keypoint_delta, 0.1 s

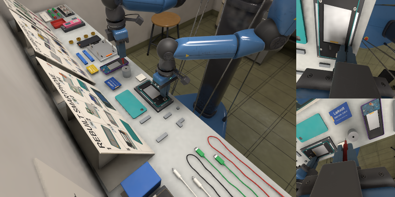R -124 447 609, 0 100 0, -43 0 90, 13. L 57 572 491, 0 100 0, 78 0 63, 6. Base. Camera 605, -2 78 63, 100 2 0

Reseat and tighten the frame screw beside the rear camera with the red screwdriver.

R500500500494500511505500488 L500500500496500497503500503 B500500500
